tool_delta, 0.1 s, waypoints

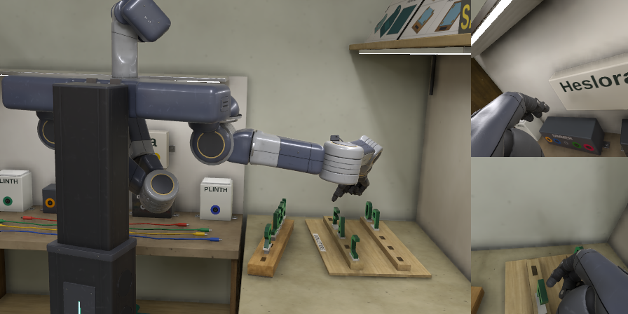R 337 432 1658, -42 87 26, 52 0 86, 25, tips 15 19 124, 15 75 125, 6 43 74, -10 40 66, -22 39 60. L -372 281 1706, -9 92 38, 57 36 -74, 96, tips 15 12 123, 21 -106 124, 4 -106 125, -13 -107 122, -28 -104 102. Base. Camera 1462, 1 19 98, 100 -3 0

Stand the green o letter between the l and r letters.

R488538495486500525501t500500500i500500500m500500500r500500500l500500500 L500500500 B500500500
